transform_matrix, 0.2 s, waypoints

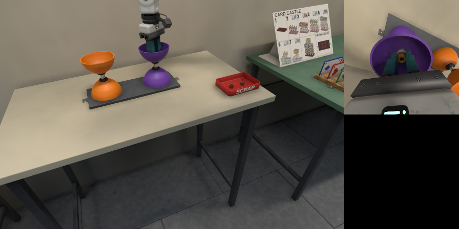R 820 114 138, 0 0 -100, -55 84 0, 25. Base. Camera 20 346 461, 74 -27 -61, -38 -93 -5
matrix: -0.836 -0.549 0.003 0.820 -0.549 0.836 0.002 0.114 -0.003 0.000 -1.000 0.138; gripper: 0.025
base: 0.000 0.000 0.000

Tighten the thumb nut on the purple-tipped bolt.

matrix: -0.854 -0.520 0.002 0.819 -0.520 0.854 0.002 0.115 -0.003 0.000 -1.000 0.139; gripper: 0.000
